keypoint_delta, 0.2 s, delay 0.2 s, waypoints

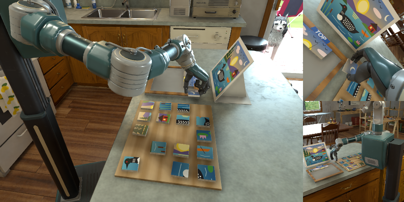R 173 485 743, -12 99 -3, 99 12 6, 46, tips 15 14 125, 24 75 126, 6 74 126, -10 42 57, -21 41 51. Base. Camera 1472, -1 58 81, 100 2 0

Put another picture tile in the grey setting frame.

R488500536536502454480498516t501510499i500495499m500495499r500500500l500500500 B500500500
